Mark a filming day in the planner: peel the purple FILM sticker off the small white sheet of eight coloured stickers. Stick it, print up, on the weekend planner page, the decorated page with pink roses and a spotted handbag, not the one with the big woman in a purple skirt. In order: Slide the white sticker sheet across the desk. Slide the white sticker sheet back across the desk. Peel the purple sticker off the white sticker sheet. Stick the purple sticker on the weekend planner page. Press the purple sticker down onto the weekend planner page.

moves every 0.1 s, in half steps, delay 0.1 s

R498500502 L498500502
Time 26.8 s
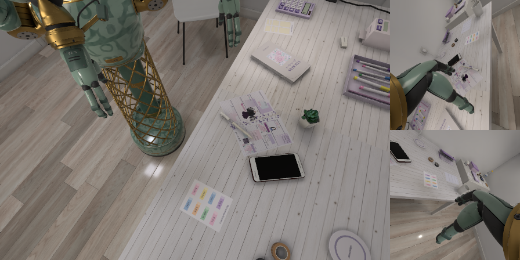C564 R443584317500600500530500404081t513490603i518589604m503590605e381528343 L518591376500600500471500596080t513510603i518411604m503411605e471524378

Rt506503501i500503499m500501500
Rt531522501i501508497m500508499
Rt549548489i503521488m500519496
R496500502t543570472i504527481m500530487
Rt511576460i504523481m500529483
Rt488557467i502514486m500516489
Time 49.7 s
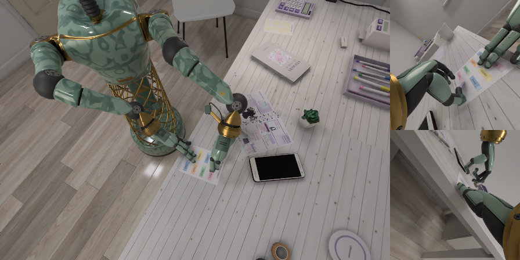C564 R474654306508597476585481452025t547587562i523621581m504629585e404587329 L510641293496599487533514593014t515479590i514441591m505463562e483586352

Rm504486513 L498502498
Lt500501501
Rm504487512 Lt500501501
Ri501482515
hold
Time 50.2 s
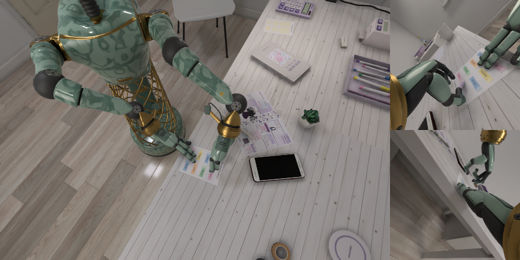C564 R474654306508597476585481452025t547587562i522620581m504628586e404587329 L509642292496599487533514593015t514480591i514441591m505463562e483586352

hold
L500500498
Rm504488512 L500496498
L500492498
L500488498t500501500
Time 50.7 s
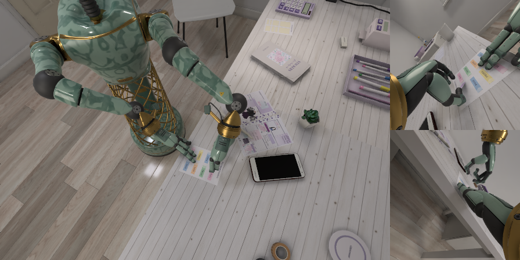C564 R474654306508597476585481452025t547587562i522620581m504629586e404587329 L509641292495599487533514593015t514480591i514441591m505463562e483586352

Ri501482514m504487512 L500486500
Rm504486513 L502486500
L502488498
Ri501482514m504486512 L500490498
hold
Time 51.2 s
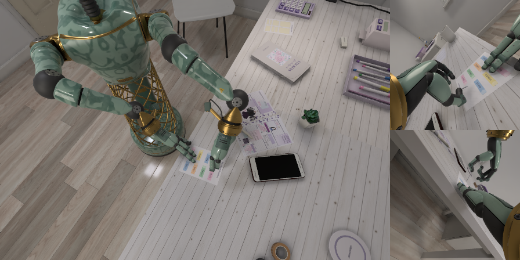C564 R474654306508597476585481452025t547587562i522620582m503629586e404587329 L509637292496599487533514593016t514481591i514441591m505463562e483584352

Ri501481515 L500500500t500500499
Rm504488510 Lt500499499
Lt500499500
Ri501482515m504489510
Rm504488511
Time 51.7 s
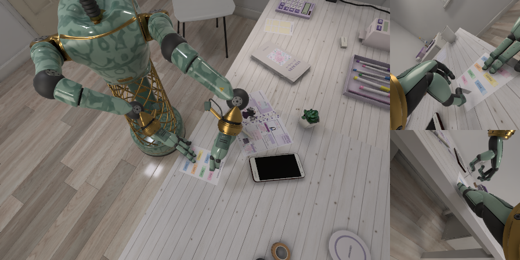C564 R474654306508597476585481452024t547587562i522620582m504628586e404587329 L509636292496599487533514593015t514480590i514441591m505463562e482584352

hold
Ri502483515m504488511
R490528506508500514500 L502500500
R494520504504500508500 L506492500498496500500
R498512502500500502500 L512484502498490500500
R498514494502502504500i501483513 L522480507498486500500
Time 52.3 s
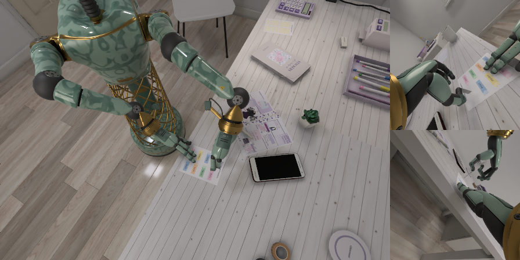C564 R475654306511596475585478452022t547587562i523618584m505626589e403588328 L510635292496599486531515594015t514480591i514441591m505463562e482583353

R495516484504504508500i500484511m503493506 L532478511496484500500
R495516472504506510500i499486510 L540482513496482500500
R497518460506508510500 L544490511496482500500
R497520456506508510500i498488508m500497504 L542494507496482500500
R497520456506510510500i498490508m500498503 L542496507498480500500
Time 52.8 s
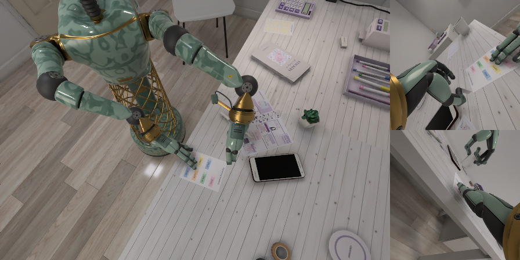C564 R476653300511596473583476450019t547587562i526614588m508622592e404589328 L519630295498598482517518597015t514480591i514441591m505463562e484580355

R495520456506510508500i497490507m499497503 L542496509498482500500
R495520456504510508500i497491507m498498501 L544498509496482500500
R495518456504512510500i497492506m498499501 L544500507496482498500
R495518458504512510500i496493506m497500500 L544502507498480498500
R495518464504510508500i496494505m497500499 L542502507498482500500
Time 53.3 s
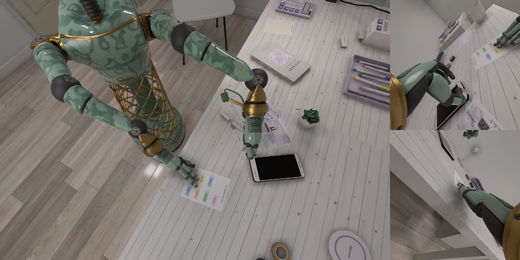C564 R478653286508596473579477443020t547587562i525615586m507624591e408595330 L533629298502598479497521598015t514480591i514441591m505463562e489580357

R493518468i496495504m496500499 L542502507496482500500
R493516478506506508500i496495504m497500498 L542504507496482500500
R490514488506506506500i496496504m497500498 L542506509496482500500
R488506498m498500498 L542510507496480498500
R488496504i498496505m499500498 L540512505496480498500
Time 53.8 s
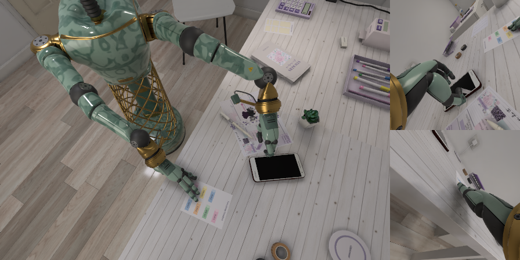C564 R479654278507596473577477440023t546587562i520618584m502627588e413605333 L545630300505597476480524595015t514480591i514441591m505463562e494583358

R488484506i500497504m501500498 L532514503496484500500
R488470510i501498502m501501496 L524514503496488500500
R479448517i501500499m501503496 L512512504498490498500
R469430527i502504496m501503497 L502510504498492498500
R455434539i502505495m501502498 L496506504
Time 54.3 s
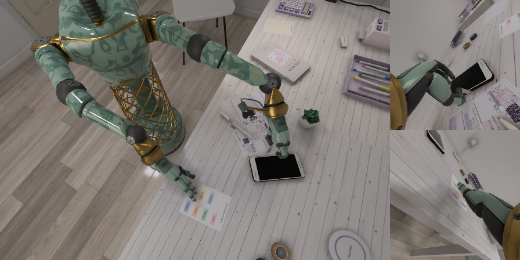C564 R477645279505597475577480439022t547587562i521616586m503627587e409597331 L554635299509596475468527591015t514480591i514441591m505463562e498588359

R440454552i502504496 L494502504500498500500
R442474548i501502497
R467490527i500501498
hold
R498504504
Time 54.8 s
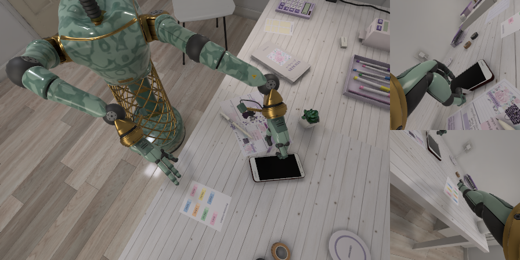C564 R466636288505596474577480439024t547587562i522619583m503629586e397576330 L554635299509596475467527590015t514480591i514441591m505463562e498589359

hold
hold
L494498506
hold
R496502504
R496502506
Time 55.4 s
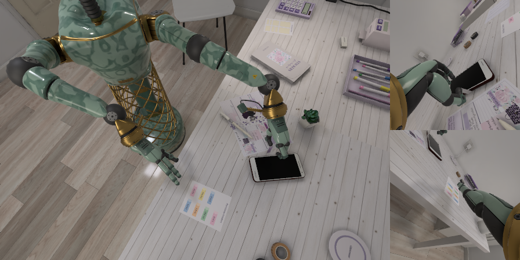C564 R466636288504597475577481439024t547587562i522619584m503629586e397576330 L554635299509596475467527590015t514480591i514441591m505463562e498589359

hold
hold
R496500502 L492504514
L487508522
L487508522
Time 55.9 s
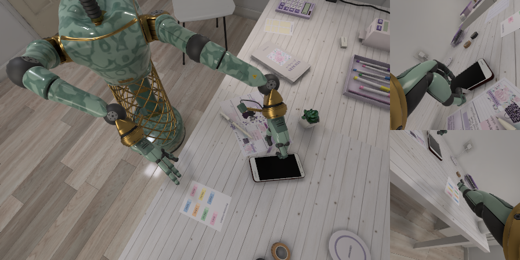C564 R466636289504597475577481439024t547587562i522619584m503629586e397576330 L554636300509596475467527590015t514480591i514441591m505463562e497588359

L487508520502500500500
L489506518504500502500
L491506518504500502500
L493508520506500502500
L491508520508500502500
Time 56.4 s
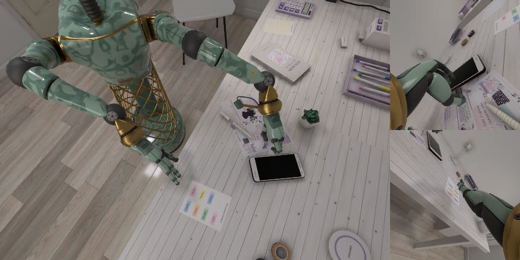C564 R466636288504597475577481439024t547587562i522619584m503629586e397576330 L552638304509597476466525591015t514480591i514441591m505463562e495585359

L491510518510500502500
L491514518510500504500
L493518516510500504500
L494518514512500504500
L494518512512500504500
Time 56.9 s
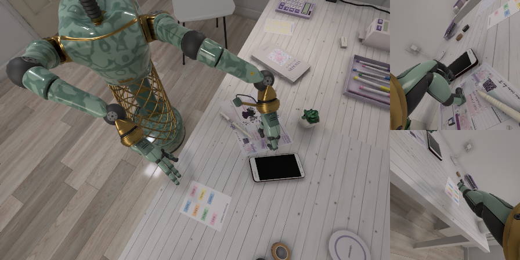C564 R466636288504597475577481439024t547587562i522619584m503629586e397576330 L551642309505599485466516593015t514480591i514441591m505463562e495585358

L494516508510500502500
L496514506508500502500
L496510504506500502500t500501500
hold
L494500504
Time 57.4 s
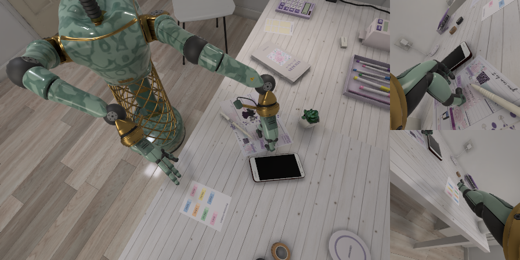C564 R466636288504597475577481439024t547587562i522619584m503629586e397576330 L550646311502600494465506594015t514480591i514441591m505463562e496589358

L494500504500500500500
hold
L496498504
hold
hold
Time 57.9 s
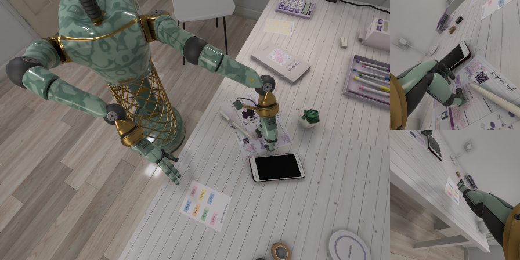C564 R466636289504597475577481439024t547587562i522619584m503629586e397576330 L550646311502600495465505594016t514480591i514441591m505463562e496589358

L494498504
L492496506t500499500
L492496506
hold
hold
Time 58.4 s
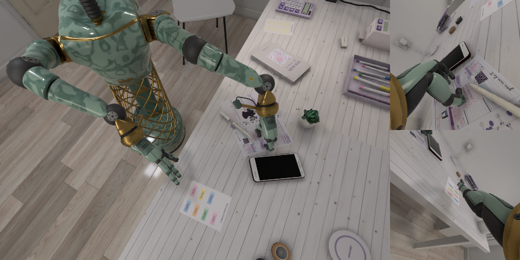C564 R466636288504597475577481439024t547587562i522619584m503629586e397576330 L550646311502600495465505594015t514480591i514441591m505463562e495588358

L496500502504500502500
L496504502510500502500
L496506502512500502500
L494504502510500504500
L494504504506500502500
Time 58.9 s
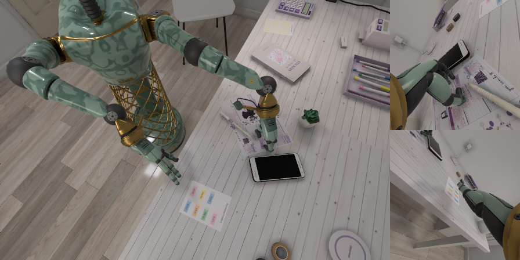C564 R466636288504597475577481439024t547587562i522619584m503629586e397576330 L550647311500600501465499594015t514480591i514441591m505463562e496591358

L496504506
hold
Li500500501
hold
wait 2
L496504504
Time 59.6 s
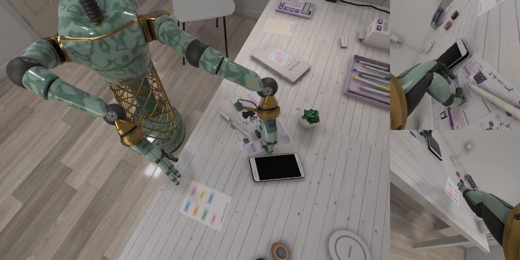C564 R466636289504597475577481439024t547587562i522619584m503629586e397576330 L549647311499600503465497594015t514480591i514441591m505463562e497592358

hold
hold
L496498506i500500502
L496492506
L496488504
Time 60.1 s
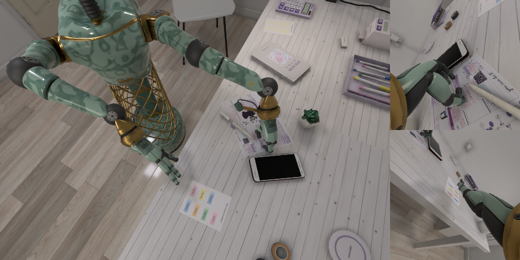C564 R466636289504597475577481439024t547587562i522619584m503629586e397576330 L549647311499600503465497594015t514479591i514441591m505463562e497592358

L494486504
L492488510i500500499
L491494516
L491500518
L493506516
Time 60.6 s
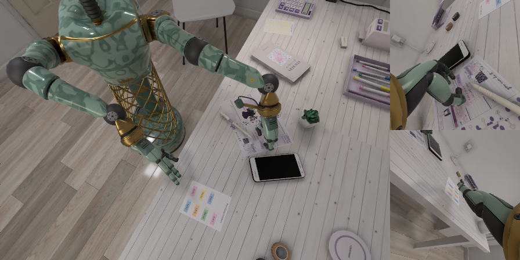C564 R466636289504597475577481439024t547587562i522619584m503629586e397576330 L549645312499600503465497594014t514479591i514441592m505463562e496589358

L496510510
L496512506
L496510504
L496506504
L496504504
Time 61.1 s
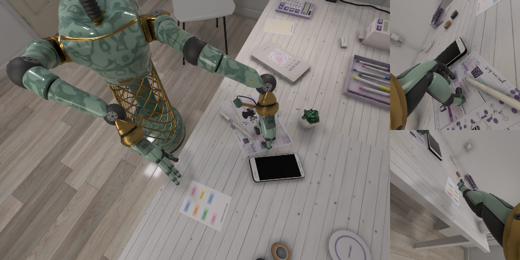C564 R466636288504597475577481439024t547587562i522619584m503629586e397576330 L549647314499600503465497594014t514479591i514442591m505463562e495589357

hold
hold
L496498504
L496490504
L496486504
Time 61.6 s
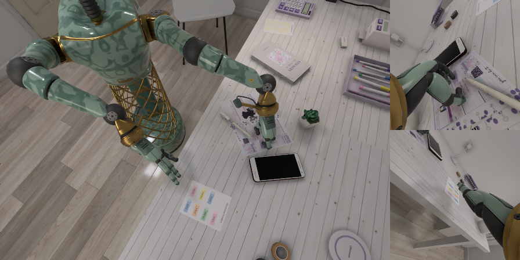C564 R466636289504597475577481439024t547587562i522619584m503629586e397576330 L549647314499600503465497594014t514479591i514442591m505463562e496590358

L496486504
L494490510
L493496516
L493500516
L496504514
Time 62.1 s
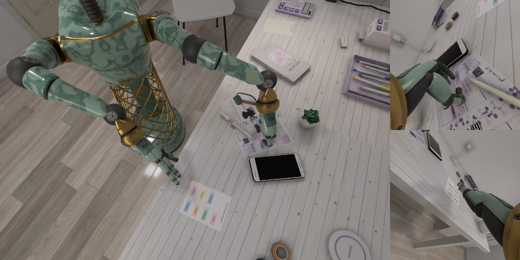C564 R466636289504597475577481439024t547587562i522619584m503629586e397576330 L549645315499600503465496594014t514479591i514441592m505463562e495587358

L496508510
L496512506
L496512504
L496508502
hold
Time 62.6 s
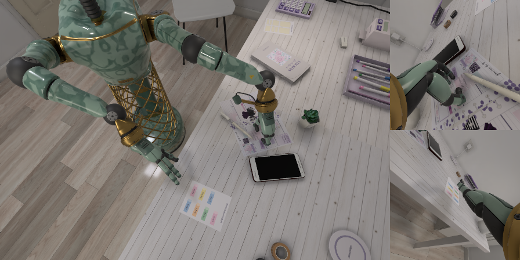C564 R466636289504597475577481439024t547587562i522619584m503629586e397576330 L549647317499600503465497594014t514479591i514441591m505463562e494587357

hold
L496506504
hold
L496506504
L496504504
L496498504i499499502
L496490504
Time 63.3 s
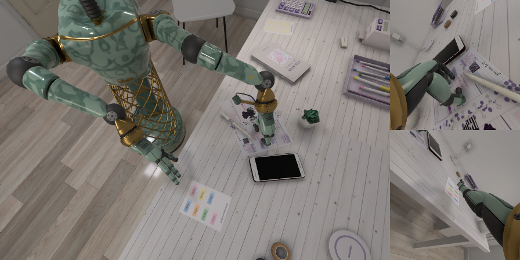C564 R466636289504597475577481439024t547587562i522619584m503629586e397576330 L549648317499600503465497594014t514479591i514442590m505463562e495588357

L496482504
L496478502
L496486504i500500499
L494494504i500501499
hold
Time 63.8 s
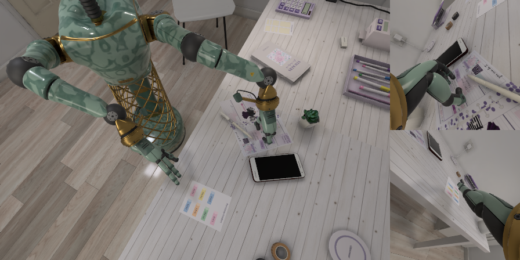C564 R466636289504597475577481439024t547587562i522619584m503629586e397576330 L549644317499600503465496594015t514479591i514441592m505463562e494586358

hold
L496480504
L496458508
L491442518
L489432532
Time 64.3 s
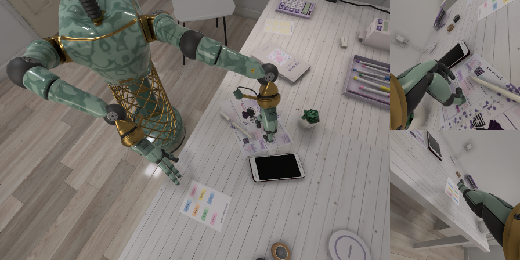C564 R466636288504597475577481439024t547587562i522619584m503629586e397576330 L549641317499600503466496594015t514480591i514441592m505463562e493583358

L485436546
L482448555
L484466548
L489484532
L493494516
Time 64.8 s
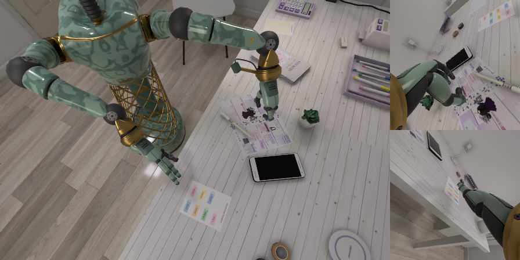C564 R466636289504597475577481439024t547587562i522619584m503629586e397576330 L545625329499600503465497594015t514480591i514441592m505463562e488571361

hold
hold
hold
hold
hold
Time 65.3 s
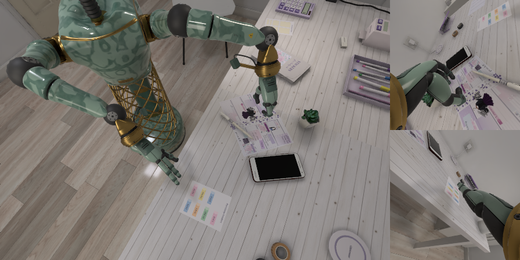C564 R466636288504597475577481439024t547587562i522619584m503629586e397576330 L545624330499600503466496594015t514480591i514441592m505463562e487570362

hold
hold
hold
hold
hold
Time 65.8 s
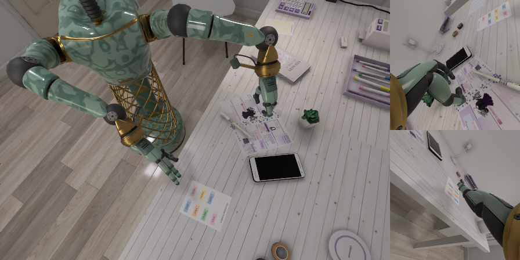C564 R466636288504597475577481439024t547587562i522619584m503629586e397576330 L545624330499600503466496594015t514480591i514441592m505463562e487570362

done
